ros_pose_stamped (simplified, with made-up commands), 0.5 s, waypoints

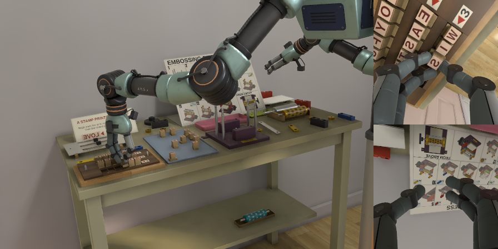R 454 -242 205, 82 -1 -58, 2 100 1, 29, tips 0 -24 146, 12 22 147, -12 22 147. L 493 514 50, 7 -3 -100, -99 -16 -6, 5, tips 0 12 145, 12 -14 147, -12 -6 144. Base. Camera -429 1104 479, 69 -65 -30, -70 -71 -7
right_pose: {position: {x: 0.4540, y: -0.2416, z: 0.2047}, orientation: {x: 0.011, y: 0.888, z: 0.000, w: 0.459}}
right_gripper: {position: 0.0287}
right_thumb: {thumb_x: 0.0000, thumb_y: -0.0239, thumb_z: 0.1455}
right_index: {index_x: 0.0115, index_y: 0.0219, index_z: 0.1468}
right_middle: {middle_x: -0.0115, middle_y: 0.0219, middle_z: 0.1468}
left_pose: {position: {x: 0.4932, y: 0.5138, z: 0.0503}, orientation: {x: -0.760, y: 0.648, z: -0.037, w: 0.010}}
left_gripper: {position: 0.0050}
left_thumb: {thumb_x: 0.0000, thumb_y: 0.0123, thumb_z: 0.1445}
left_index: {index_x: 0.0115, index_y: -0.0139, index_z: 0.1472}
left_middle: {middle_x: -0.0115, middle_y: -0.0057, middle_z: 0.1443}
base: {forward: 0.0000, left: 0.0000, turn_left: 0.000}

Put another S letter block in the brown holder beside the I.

right_pose: {position: {x: 0.4537, y: -0.2416, z: 0.2048}, orientation: {x: 0.011, y: 0.888, z: 0.001, w: 0.459}}
right_gripper: {position: 0.0288}
right_thumb: {thumb_x: 0.0000, thumb_y: -0.0237, thumb_z: 0.1458}
right_index: {index_x: 0.0115, index_y: 0.0222, index_z: 0.1469}
right_middle: {middle_x: -0.0115, middle_y: 0.0222, middle_z: 0.1469}
left_pose: {position: {x: 0.4928, y: 0.5138, z: 0.0399}, orientation: {x: -0.760, y: 0.649, z: -0.037, w: 0.011}}
left_gripper: {position: 0.0000}
left_thumb: {thumb_x: 0.0000, thumb_y: 0.0068, thumb_z: 0.1425}
left_index: {index_x: 0.0115, index_y: -0.0036, index_z: 0.1435}
left_middle: {middle_x: -0.0115, middle_y: -0.0047, middle_z: 0.1443}
base: {forward: 0.0002, left: 0.0000, turn_left: 0.000}
